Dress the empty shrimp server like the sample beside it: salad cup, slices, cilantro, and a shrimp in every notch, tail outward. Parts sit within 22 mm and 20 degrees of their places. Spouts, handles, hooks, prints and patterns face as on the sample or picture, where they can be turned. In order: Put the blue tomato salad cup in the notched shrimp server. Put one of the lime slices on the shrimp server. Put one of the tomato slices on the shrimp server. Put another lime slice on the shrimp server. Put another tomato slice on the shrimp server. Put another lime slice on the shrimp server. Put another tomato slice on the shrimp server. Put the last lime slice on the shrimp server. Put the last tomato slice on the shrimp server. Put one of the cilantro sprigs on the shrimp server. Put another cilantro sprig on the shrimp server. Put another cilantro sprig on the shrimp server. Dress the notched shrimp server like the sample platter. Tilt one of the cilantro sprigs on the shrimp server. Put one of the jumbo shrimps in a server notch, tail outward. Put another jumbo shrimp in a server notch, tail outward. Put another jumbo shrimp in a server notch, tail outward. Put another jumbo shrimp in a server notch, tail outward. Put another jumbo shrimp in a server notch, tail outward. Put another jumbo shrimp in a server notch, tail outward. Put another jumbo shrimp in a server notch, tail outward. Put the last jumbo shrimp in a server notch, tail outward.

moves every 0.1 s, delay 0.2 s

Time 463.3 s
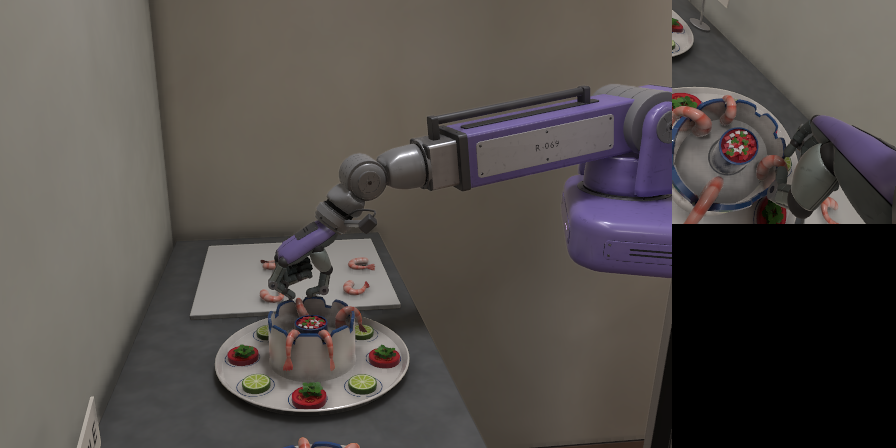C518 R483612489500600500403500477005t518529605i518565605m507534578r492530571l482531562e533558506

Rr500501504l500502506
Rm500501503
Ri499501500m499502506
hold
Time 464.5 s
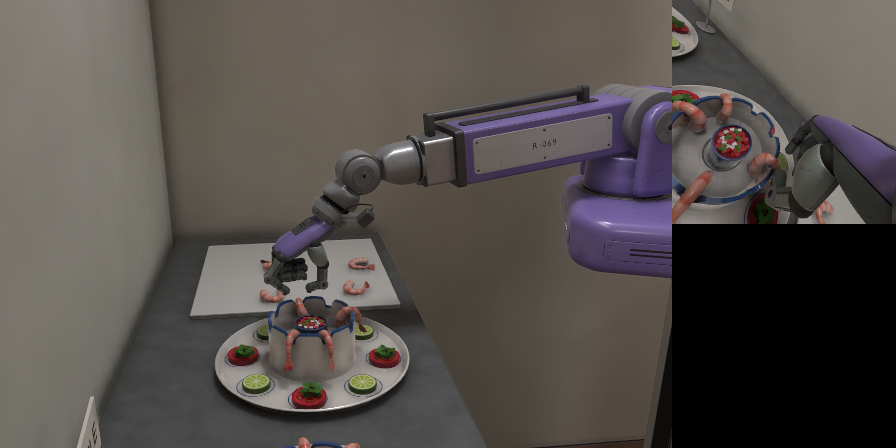C518 R481611493500600500405500469010t518527604i517568605m506536587r492531578l482532570e530557512

hold
hold
hold
hold
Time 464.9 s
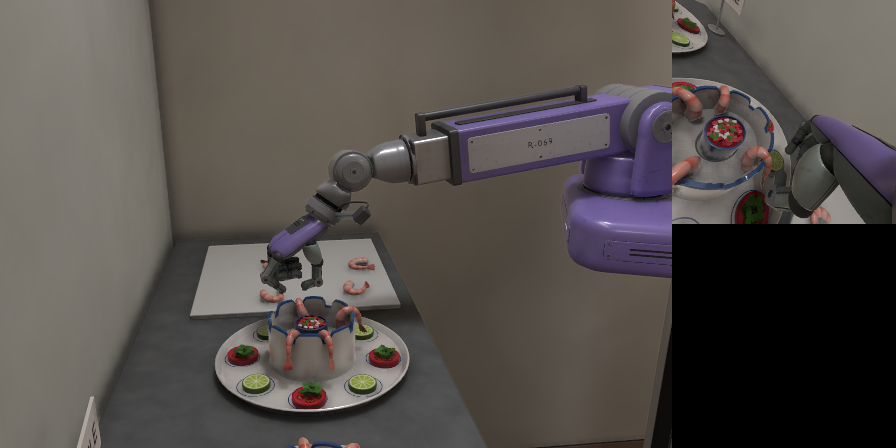C518 R479611495500600500407500464010t518527604i517568605m506536587r492531578l482532570e529558513

R505507498
R508515496t500503499i501497499m500500499r500500499l500500499
R508518496t500501500i500499500m500501500r499500500l500500501
R504515498t500502499i500499500m500501500
R502509500t500504499i500496499m500499498r500499497l501500499
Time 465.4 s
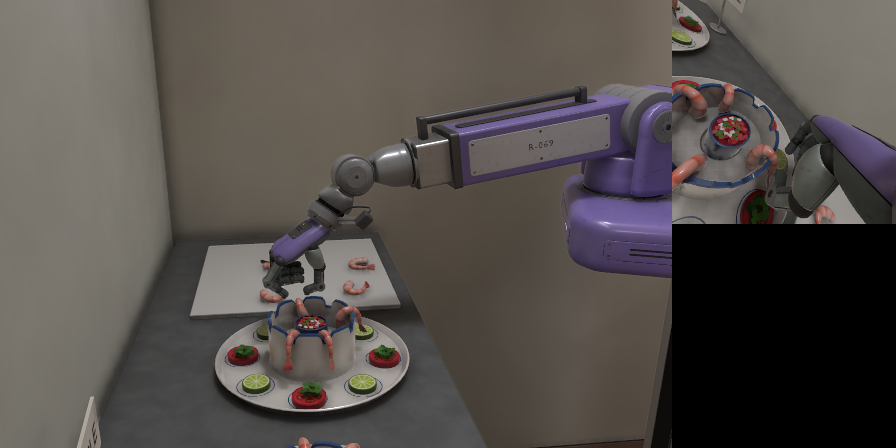C518 R481615494500600500407500464008t518529604i518567605m506536586r492531578l482532570e531561512

Rt500499500i500499500m500500501r500500499l501501500
Rt500502499i501496499m500499499r500500498l501500499
Rt500498501i500501501m500501501r500501501l500501501
Rl500500501
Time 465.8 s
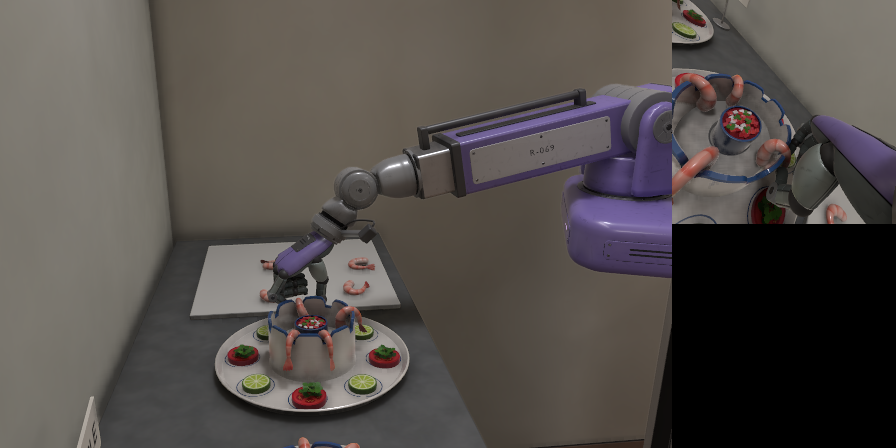C518 R482618493500600500407500464006t518530604i518565605m506536586r491532578l482532570e531564512

R500499501t500501501i500498500
R499499501t500504500i501495499
R499499500t500505500
R499499500t500504500i501495499
R499499500t500503500i500495499
hold
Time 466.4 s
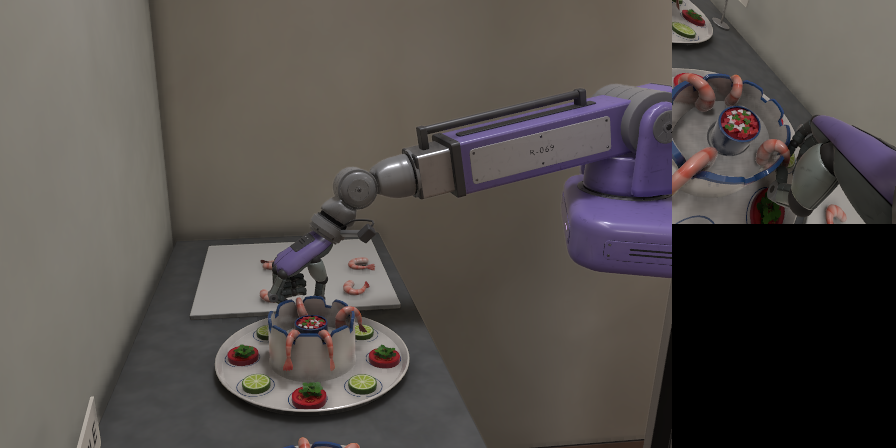C518 R481618493500600500407500464000t518534604i519561604m506537586r491532578l482532570e530564512

R499500501499500501500t500502500i501496499
R499500502499500503500t500500499i500499499m500499500r500499499
R499501503498499504500m500499498r500499497l501500498
R499501503498498505500t500502498i500498499m500498496r500499496l501500497
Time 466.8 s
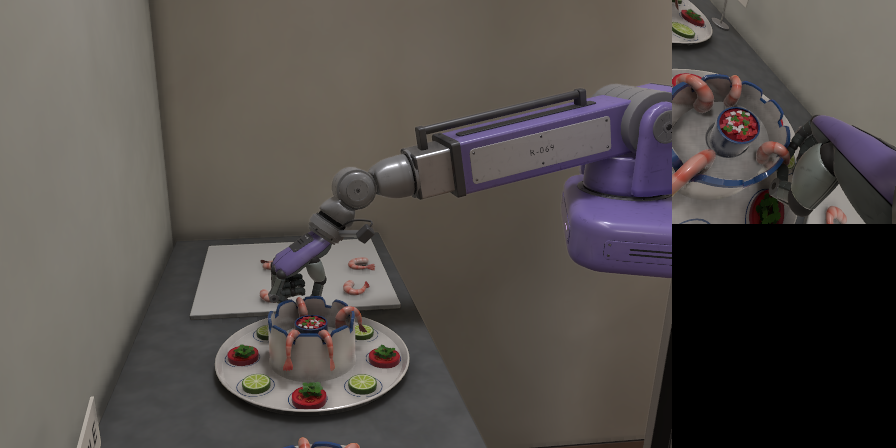C518 R480619493499600499407498464000t518535605i520556603m506537586r491532578l482532570e530564512

R499501503498498505500t500502499r500499496
R500501502498498505500m500499497r500499497l501500498
R501500501499498504500
R501499500r500500498
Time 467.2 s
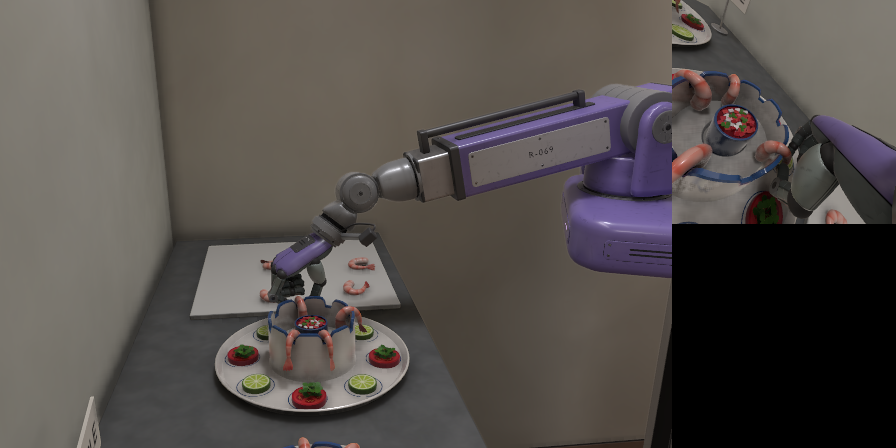C518 R480619494493600497408492462000t518536604i519556603m507535583r492531575l482532567e532566514

hold
R501498500499500500500
hold
hold
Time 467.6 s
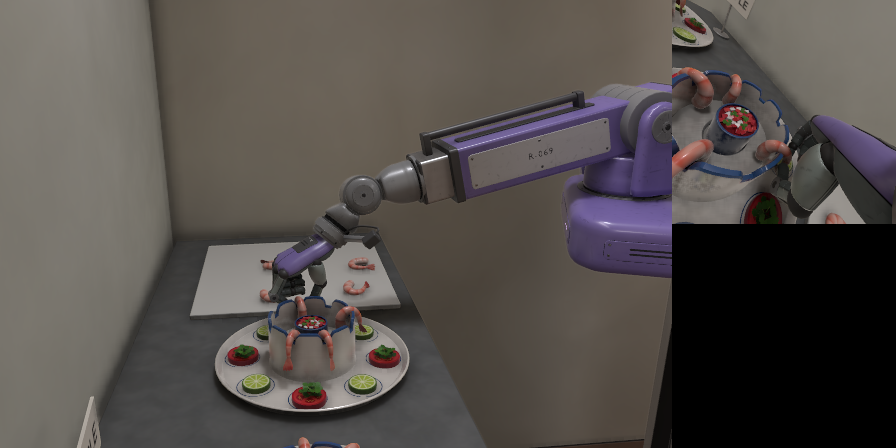C518 R480619494490599496409490460000t518536604i519556603m507535582r492530574l482532566e533567515

hold
Ri500499500
Ri500500499r499500500
Rt500499500i500501500r499500500
Rr501500500
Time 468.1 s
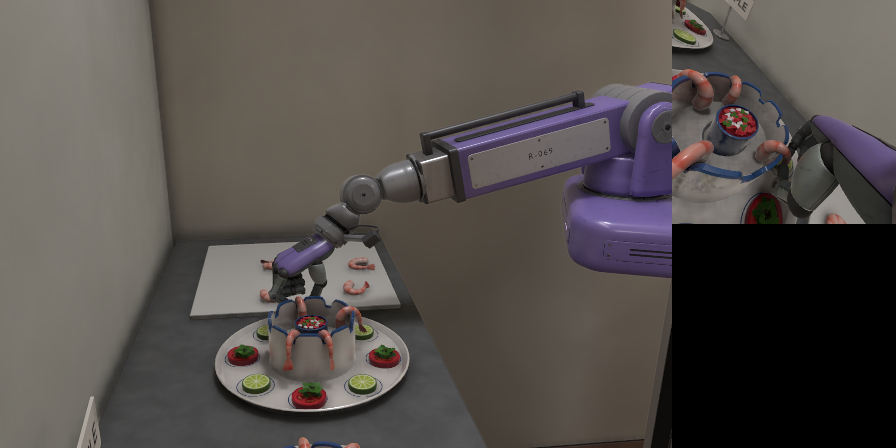C518 R480619494491599496409490461000t518536604i519557604m507535582r492530574l482532566e533567515

Rt500498500i500501500r501500500
Rt500498500i500501500
Rt500494501i499505501
Rt500493501i499508501m500501502r499500502l500500502
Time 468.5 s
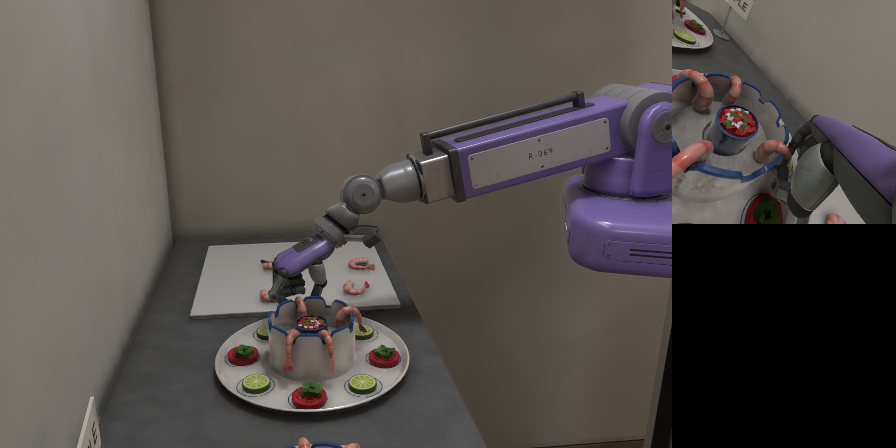C518 R480619494490599496409490461000t518535604i519558603m507535582r492531574l482532566e533567515

Rt500496500i499507501m500501503
Rr499501503l500500504
Rt500501499m500501502l500501502
Rm500501502l500501502
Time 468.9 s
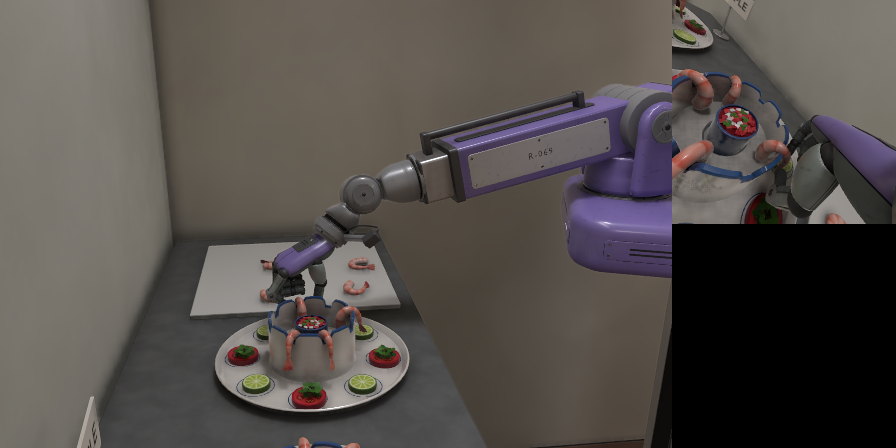C518 R480619494490599496409490461007t518529604i518566605m507536585r491531577l482532569e533567515

hold
Rl500500501
R500499502
R500498503
R499495505501500499500
R498491507501501497500
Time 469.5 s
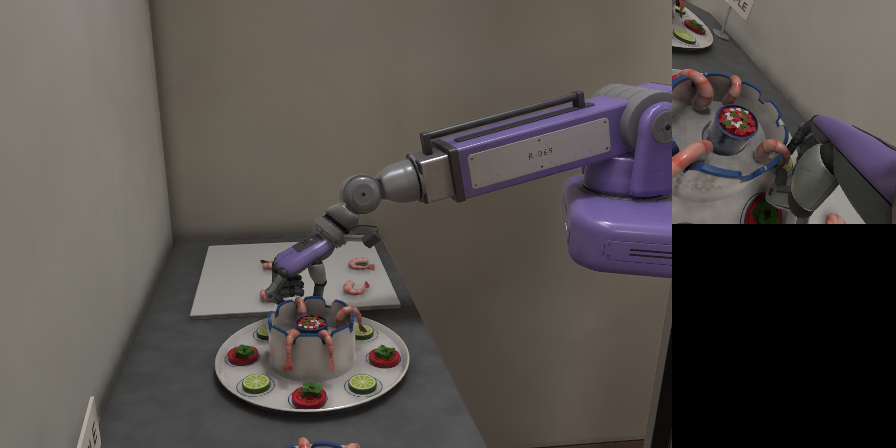C518 R480619494491599496409490460007t518529604i518566605m507537586r491532578l481532570e533566515

R498487508502503495500
R498485507503504493500
R499487505503503493500
hold
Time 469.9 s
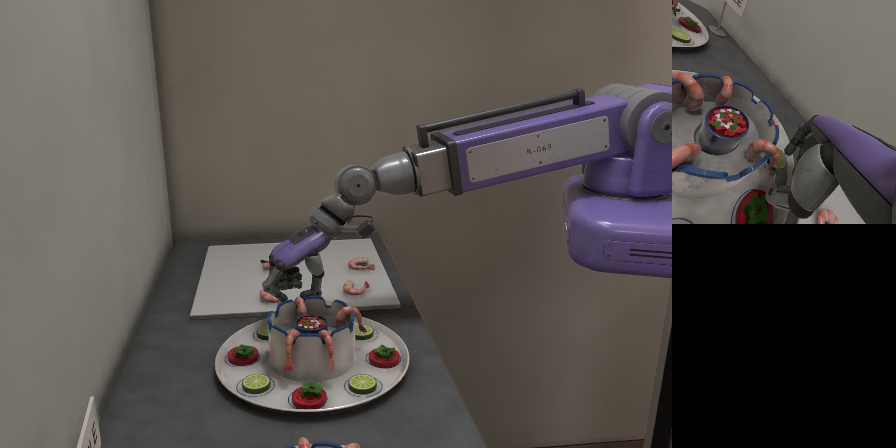C518 R479615496496600499407496463007t518529604i518566605m507537586r491532578l481532570e530562515

hold
R501498501
hold
hold
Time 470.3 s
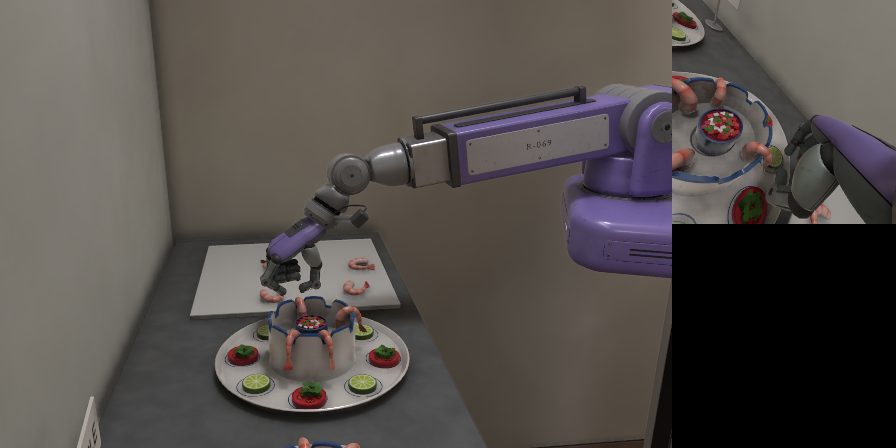C518 R479613497500600500407500464007t518529604i518566605m507537586r491532578l481532570e528559515

hold
R500493507t499498500i499502500
R498488516500501500500
R496490533500504500500
R493498547500506500500
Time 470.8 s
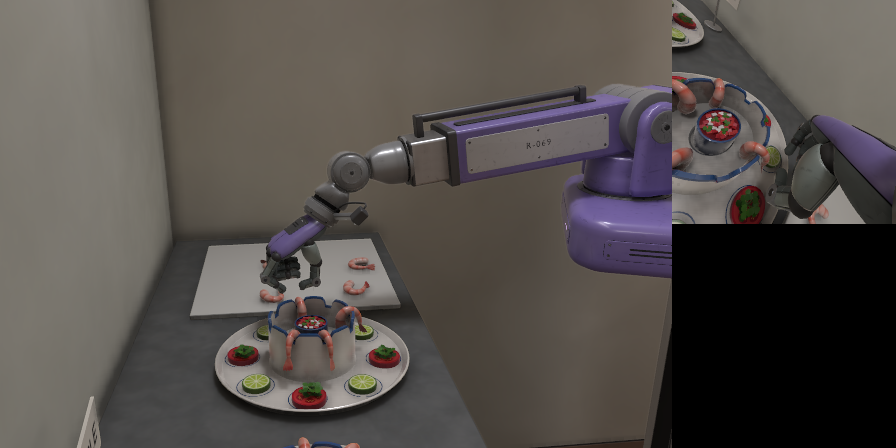C518 R478611500500600500407500465009t517528604i518567605m507537586r491532578l481532570e528557517

R491505559500508500500
R491509563500510500500
R491510565500512500500
R491511566500512501500
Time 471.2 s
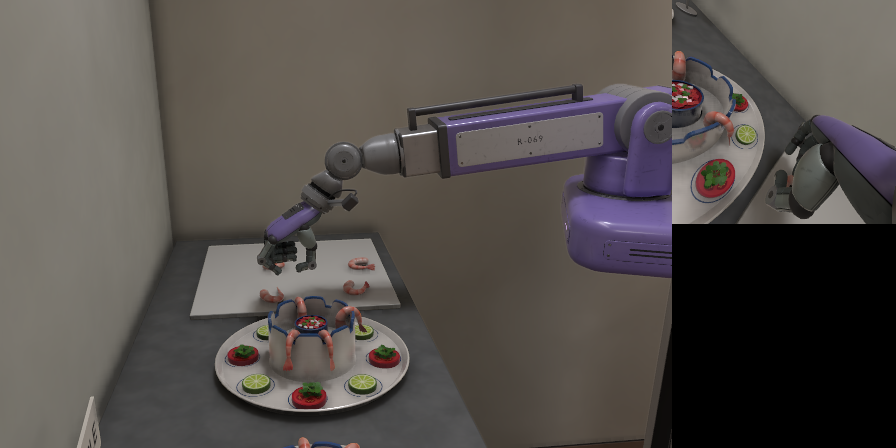C518 R475612520500600499403500474010t517527604i518568605m507537586r491532578l481532570e526558532

R490511566501512501500
R491511565501512500500
R491511563501512500500
R491511561501511500500
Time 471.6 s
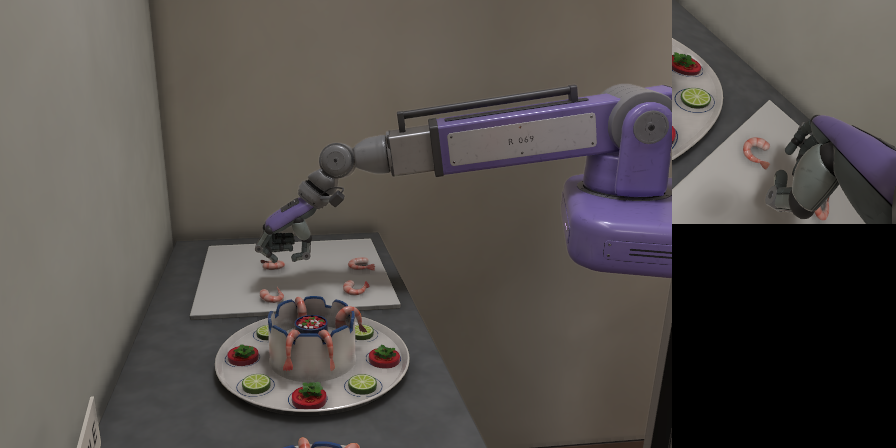C518 R471617545500600499401500490010t517527604i518568605m507537586r491532578l481532570e523562549

R492510553501509500500
R494509543501506500500
R496508531501504500500
R498507521
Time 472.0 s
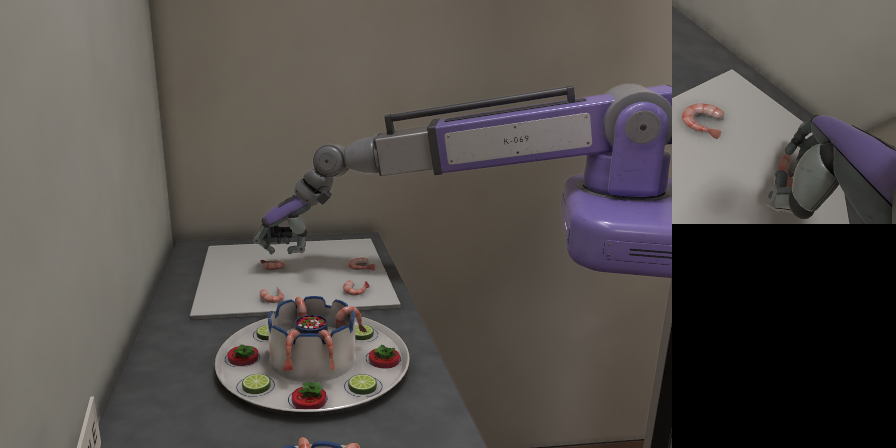C518 R468621566500600499400500502010t517527604i518568605m507537586r491532578l481532570e520566563

R499504511
hold
hold
R501499500500501500500
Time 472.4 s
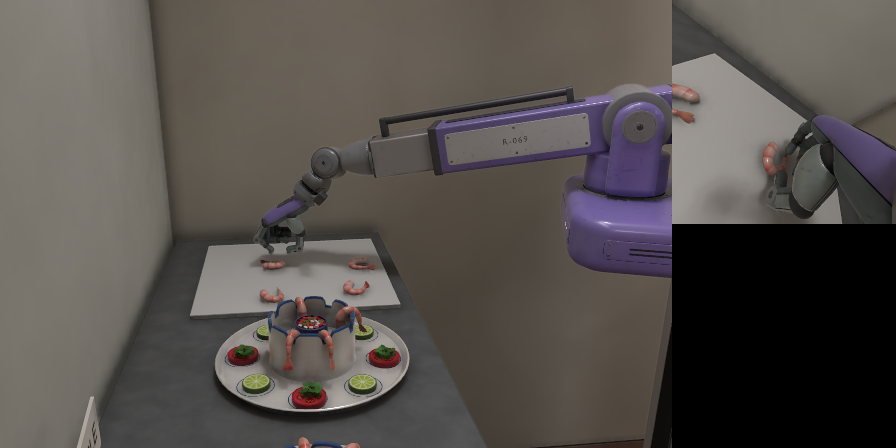C518 R467623572500600500400500504010t517527604i518568605m507537586r491532578l481532570e518568568

hold
hold
hold
R501506500500501501500
R501512499500502501500
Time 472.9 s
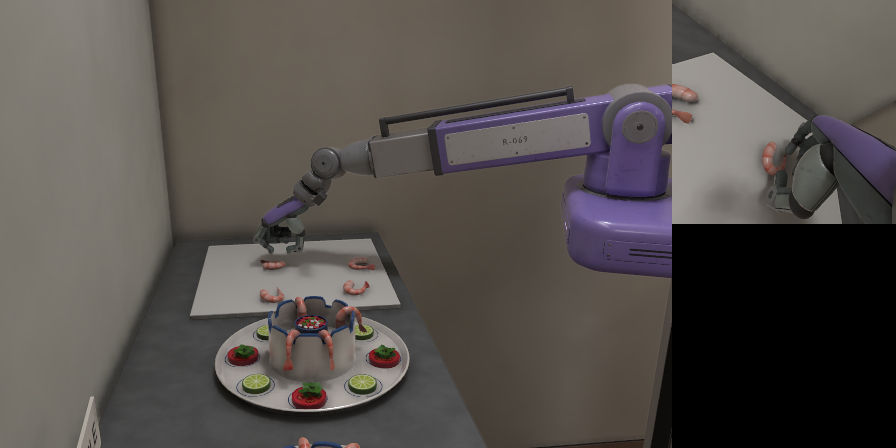C518 R467623572500600500400500505010t517527604i518568605m507537586r491532578l481532570e518568567

R501516499500503500500
R501515500500503500500
R501513500500502500500
R501510500
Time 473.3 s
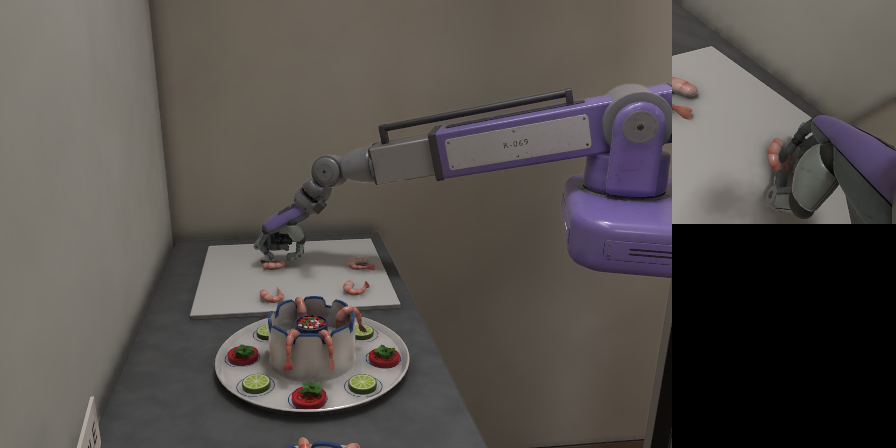C518 R467629572500600500400500508010t517527604i518568605m507537586r491532578l481532570e519573566

hold
hold
Ri500501501
hold
